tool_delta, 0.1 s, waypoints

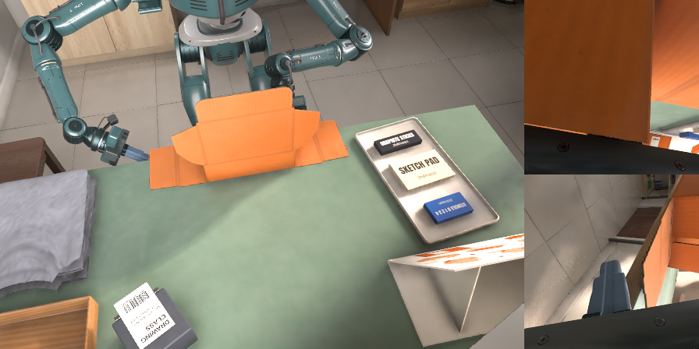R -381 902 789, 86 49 -11, 50 -86 10, 0. L 37 842 782, 12 74 -66, 98 0 18, 2. Base. Camera 1617, -4 78 62, 100 5 0

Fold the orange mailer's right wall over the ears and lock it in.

R500504502500500500501 L500500500500500501498 B500500500
